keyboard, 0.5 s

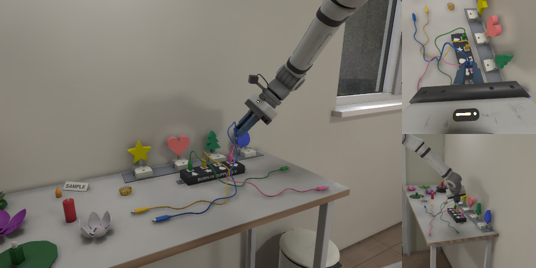R 120 188 771, -67 74 5, -22 -26 94, 16. Camera 339, -1 25 97, 100 2 0

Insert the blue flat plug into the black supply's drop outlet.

> a49 f47 w18 k13 q11 l1 x16
